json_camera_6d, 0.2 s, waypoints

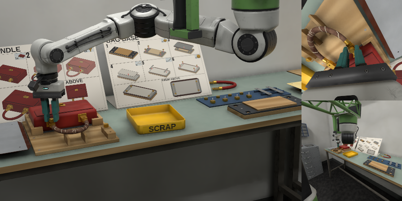R -330 56 1629, 4 96 28, -99 0 15, 20. Base. Camera 563, -4 -96 -28
{"arm": {"position": [-0.330, 0.056, 1.629], "rotation": [-0.141, 0.287, -0.947, -0.989, -0.001, 0.147], "gripper": 0.020}, "base": [0.000, 0.000, 0.000]}

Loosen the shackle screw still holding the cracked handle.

{"arm": {"position": [-0.331, 0.056, 1.628], "rotation": [-0.141, 0.287, -0.948, -0.989, -0.001, 0.147], "gripper": 0.000}, "base": [0.000, 0.000, 0.000]}
